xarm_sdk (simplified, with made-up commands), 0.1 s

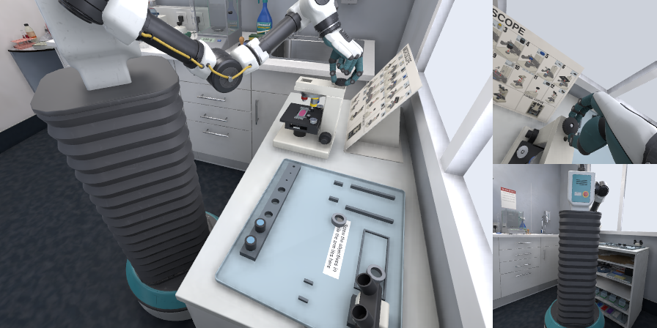R 599 -240 1078, 0 1 -100, 56 -83 -1, 24, tips 8 27 124, 24 66 125, 7 66 125, -10 42 56, -22 42 51. Base. Camera 39 -802 1382, 30 70 -65, 91 -41 -3
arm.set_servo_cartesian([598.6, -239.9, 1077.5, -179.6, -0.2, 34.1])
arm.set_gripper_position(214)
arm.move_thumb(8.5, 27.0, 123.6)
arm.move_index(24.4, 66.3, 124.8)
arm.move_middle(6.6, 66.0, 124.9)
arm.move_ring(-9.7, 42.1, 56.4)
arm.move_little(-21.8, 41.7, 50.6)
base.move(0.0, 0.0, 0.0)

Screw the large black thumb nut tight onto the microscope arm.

arm.set_servo_cartesian([600.4, -239.0, 1077.6, -179.5, -0.2, 50.1])
arm.set_gripper_position(266)
arm.move_thumb(8.5, 23.0, 123.6)
arm.move_index(24.4, 70.3, 124.8)
arm.move_middle(6.6, 70.0, 124.9)
arm.move_ring(-9.8, 41.7, 57.3)
arm.move_little(-21.5, 41.7, 50.5)
base.move(0.0, -0.1, 0.0)
